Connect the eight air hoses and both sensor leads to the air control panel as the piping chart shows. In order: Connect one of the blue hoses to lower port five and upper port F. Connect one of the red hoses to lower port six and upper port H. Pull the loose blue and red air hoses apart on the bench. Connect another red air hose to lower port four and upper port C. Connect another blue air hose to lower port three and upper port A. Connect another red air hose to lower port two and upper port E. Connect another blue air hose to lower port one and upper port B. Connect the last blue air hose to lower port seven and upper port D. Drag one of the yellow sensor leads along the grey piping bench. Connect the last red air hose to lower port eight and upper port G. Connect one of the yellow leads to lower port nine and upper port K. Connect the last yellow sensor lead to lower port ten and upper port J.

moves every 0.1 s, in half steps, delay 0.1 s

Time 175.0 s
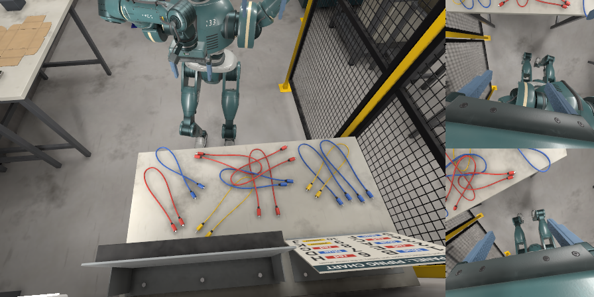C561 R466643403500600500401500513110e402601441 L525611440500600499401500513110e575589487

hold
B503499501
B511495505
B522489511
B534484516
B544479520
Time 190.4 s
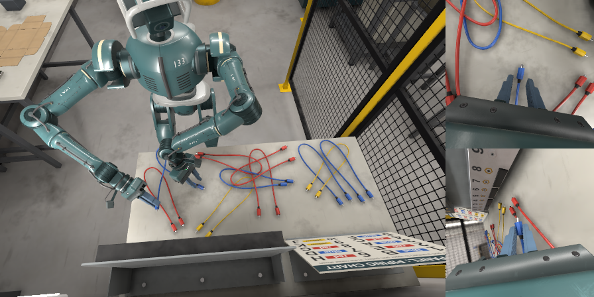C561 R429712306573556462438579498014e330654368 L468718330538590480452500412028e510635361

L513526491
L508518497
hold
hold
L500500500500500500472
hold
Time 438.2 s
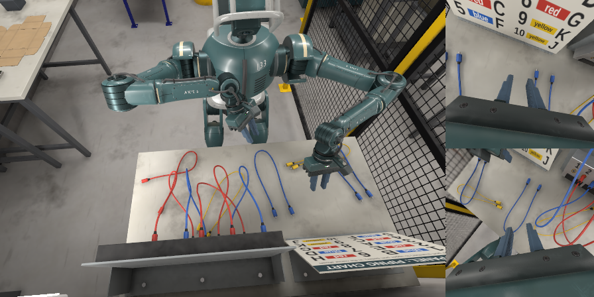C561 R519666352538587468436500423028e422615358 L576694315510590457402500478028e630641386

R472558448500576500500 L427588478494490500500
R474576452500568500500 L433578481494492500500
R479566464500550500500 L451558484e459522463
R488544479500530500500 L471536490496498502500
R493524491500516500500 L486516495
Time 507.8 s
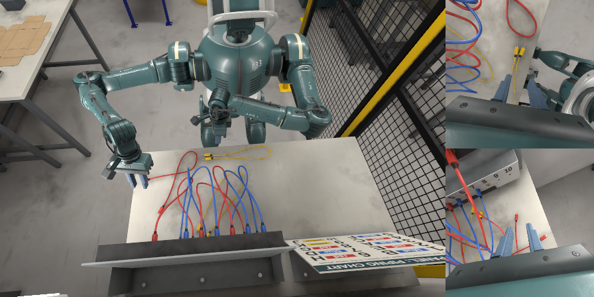C561 R423674312497594466400500509028e378637389 L487689366495600500489499599035e562642353

B497471499
B496468499
B496466500
B495464500
B495462500
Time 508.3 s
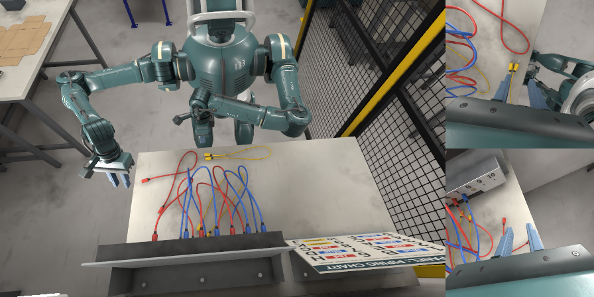C561 R407674313497594466400500509028e362637390 L471689366495600500489499599035e546642354

B495461499
B495461499
B495461499
B495462500
B496463500
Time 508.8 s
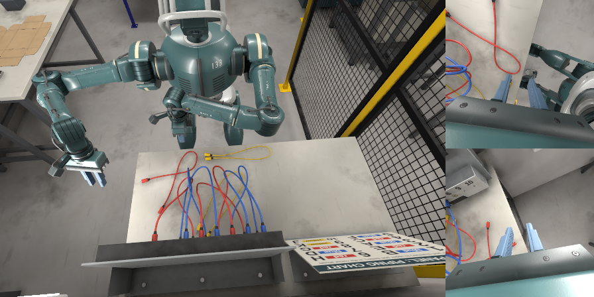C561 R386674314497594466400500510028e342637391 L450689368495600500489499599035e526642355

B496465500
B496467499
B496470499
B497473499
B497476500
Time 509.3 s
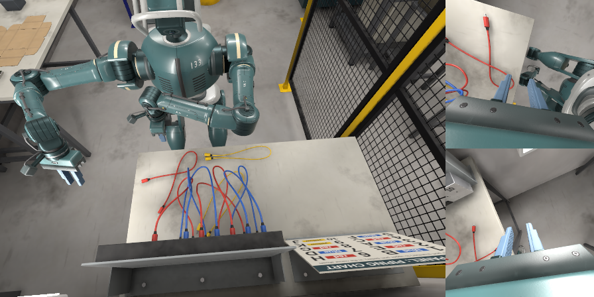C561 R367674315497594466400500510028e323637392 L432689369495600500489499599035e507642356

B497480500
B498485500
B499489500
B499494500
L500500500
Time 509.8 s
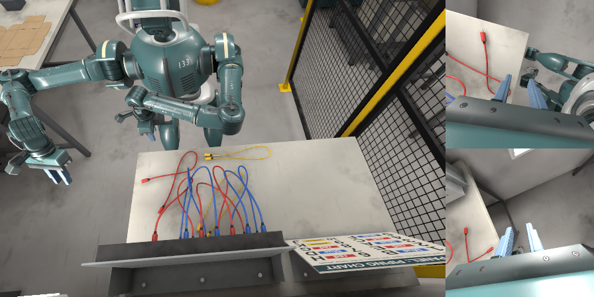C561 R358674316497594466400500510028e314637393 L422689369495600500489499599035e498642356

hold
hold
hold
hold
hold
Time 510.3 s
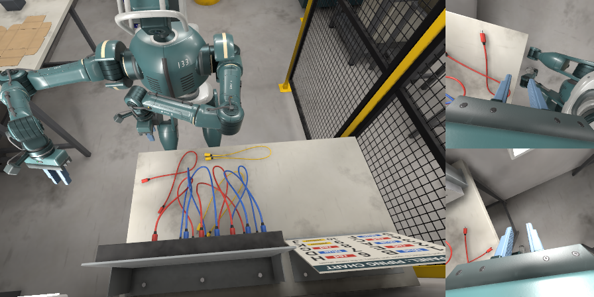C561 R357674316497594466400500510028e313637393 L422689369495600500489499599035e497642356

R535524513498520498500 L521484463496480506493
R570552527496540494500 L542466423491462511500
R596568537494554494500 L557454398487448515500
R599572539495558492500 L562452390485444515500
R599574539493560491500e549500425 L562450388483444513500
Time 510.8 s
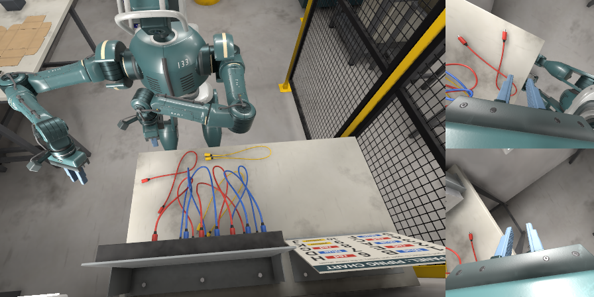C561 R369683320491593465406503533028e316638388 L429683356489599493467503594028e508640357

R601576539492560493500e566504412 L564448386481444513500
R601574541492562495500e585514404 L566448386479442511500
R599574541490562495500e601522405 L568450387479442507500
R596570539490558495500 L566452390480446505500
R588566536490554497500 L561456402482452503500
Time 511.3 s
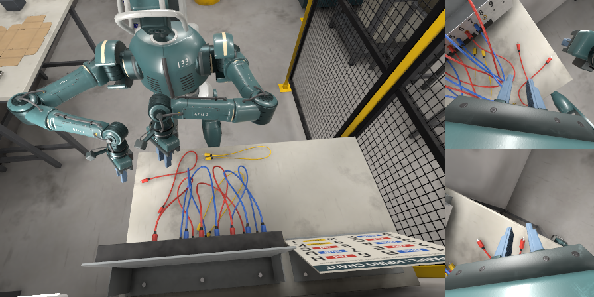C561 R396702331477591467437512576028e335640365 L447669327489595469424512564028e523635361

R566548527492540497500 L547466427486464501500
R543530517496526498500 L529478454490476499500
R523516510498514498500 L514488477494486500500
R512510505498508500500 L505494488496494500500e498490502
R504504500 L502498494498498500500
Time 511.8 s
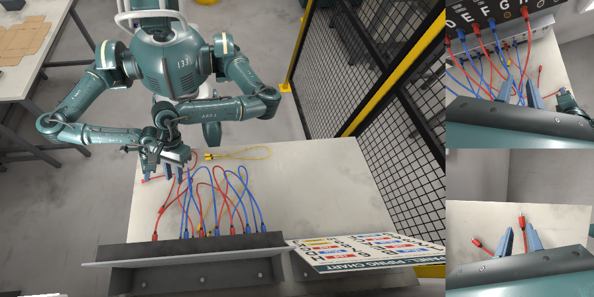C561 R411714337468590471464517592028e355649353 L458662311499590457409517537028e524631362

hold
hold
hold
R492518499502504498500
R484534497502508498500
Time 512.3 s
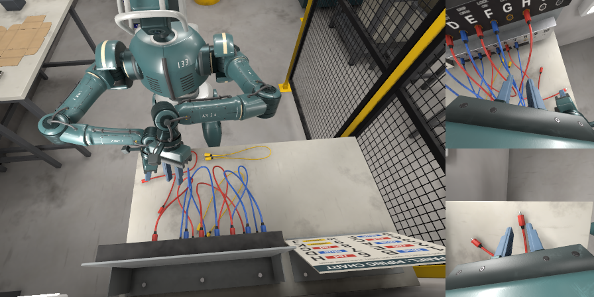C561 R412714337467590470465518592028e356649353 L458661310500590456408517536028e524630363

R480542493e490516505
R487536491e492510503
R492522493
hold
R498504500500500500472
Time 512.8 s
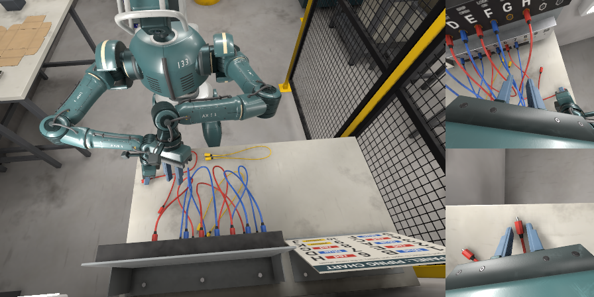C561 R408722336467590472469517593028e354652354 L458661310500590456408517536028e524630363

hold
hold
hold
hold
hold
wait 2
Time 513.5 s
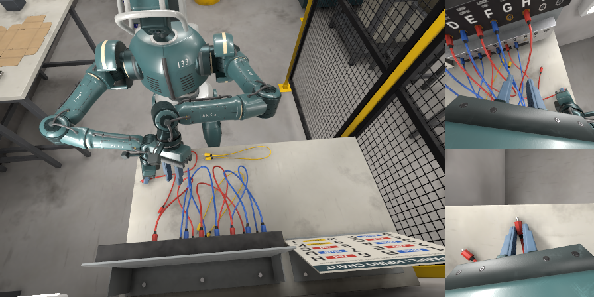C561 R408722336467590472469517593014e353653354 L458661310500590456408517536028e524630363

R500480500 L492496522
R496456504500498500500 L479490545
R480436525504486500500 L453484563
R461430547508472503500 L427488563
R438436558512458505500e423452545 L405504537
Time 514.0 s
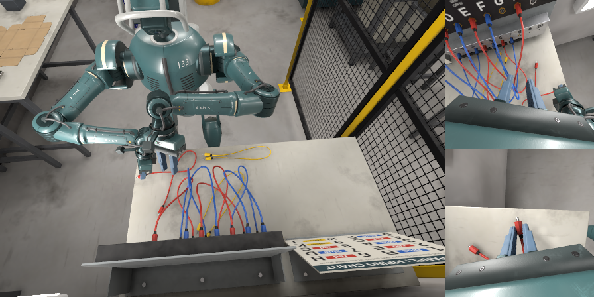C561 R406713339469591472462515591014e350649355 L452659319500590456408517536028e522629362

R422452553516450507500 L397528505
R419486512515450509500 L425568483502500500500
R428514471513454509500 L460600475e465546485
R449522456509466509500 L486618471e491554489
R470516468504480504500 L492620469
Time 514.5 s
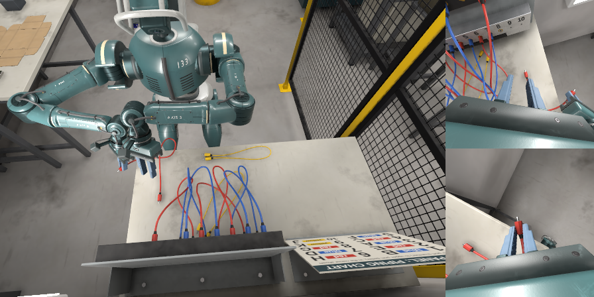C561 R387707343475592471428502569014e329642370 L433674318501590457408518536028e505632358

R485510483502490502500 L492620471
R491506491 L492618473
R496502494500498500500 L494612475
L496598478e486546499
R500500500e500498500 L497568484
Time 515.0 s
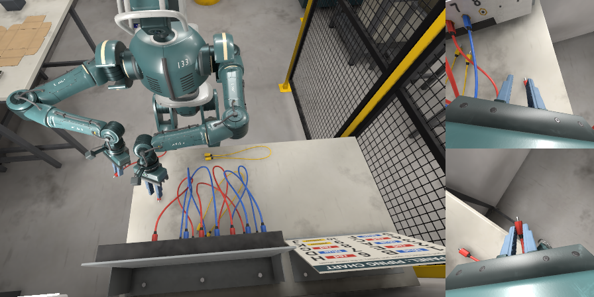C561 R384709339476592470423500564014e325643374 L432705311501590456408518536028e502649356

L499540490
L498520494
L498514498
L498504498
hold
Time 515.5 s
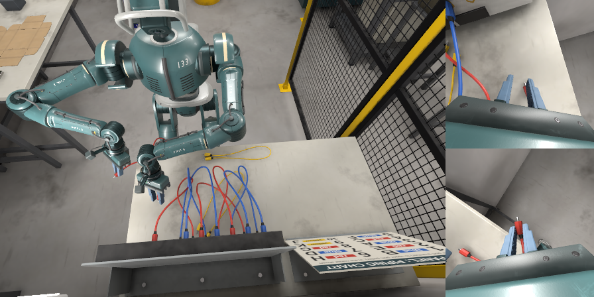C561 R384709339476592470423500564014e325643374 L431714309500590456408518536028e500653356

hold
R500500500493492491500 L495480514500486500500
R500500500485484483500 L490464529502468502500
R500500502484480477500 L481472547502450502500
R500500502484482477500 L478498553502440500500
R502500500487486483500 L481520543502450500500
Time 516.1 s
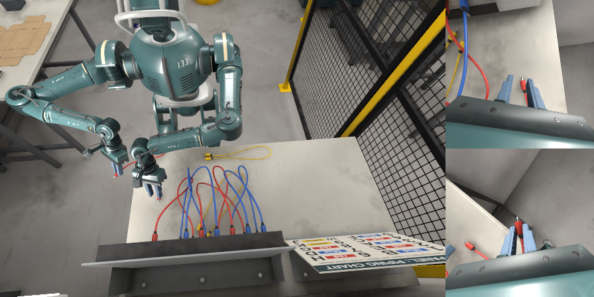C561 R384709339488591461419513556014e319644381 L429709314508590457403517517028e496651356

R500500500491490489500 L488526529502468500500
R502498500494494494500 L495522516500482500500
R500500500498496496500 L497512508500492500500
R500500500
R500500500500500498500 L500502500
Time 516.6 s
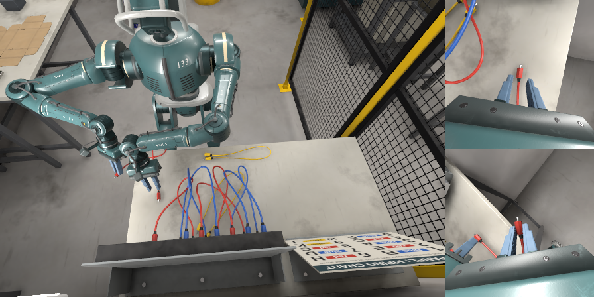C561 R384709339500589454416525548014e314646390 L426713322520590461402517489028e487655357

L500502500500500500500
hold
L500500500
hold
hold
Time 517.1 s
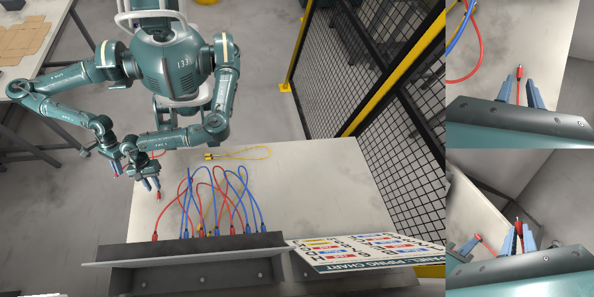C561 R384709339501589454416526548014e314646391 L426713322520590461402517489028e487656357

L500502498500498500500
L502512496500490500500
L502522494500482500500
L505530492500484500500
L505530490500492500500
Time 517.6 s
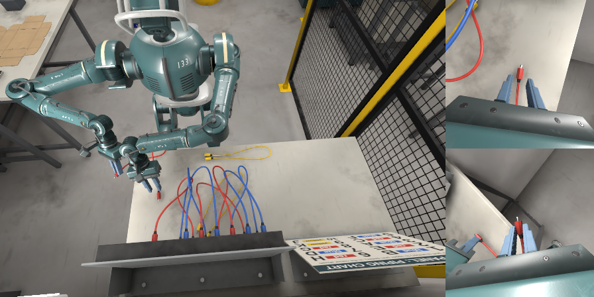C561 R384709339501589454416526548014e314646391 L426716321523590463403517483028e485657358

L507528488
L507524490
L504514494
hold
hold
